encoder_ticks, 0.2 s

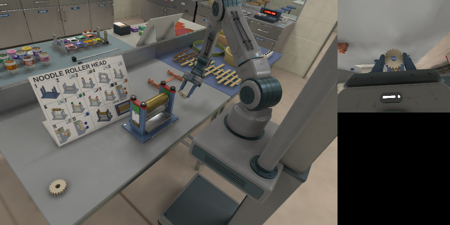R joints 27 52 -12 106 -132 -59 15, 455 -153 67, 1 62 -78, -100 1 -1, 50. Torso joints 595. Base. Camera -50 713 717, 44 -64 -63, -76 -64 12
2360,2645,1914,3256,546,1372,2216,50,595,0,0,2048

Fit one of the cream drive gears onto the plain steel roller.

2399,2696,1982,3249,582,1266,2195,40,596,0,0,2048
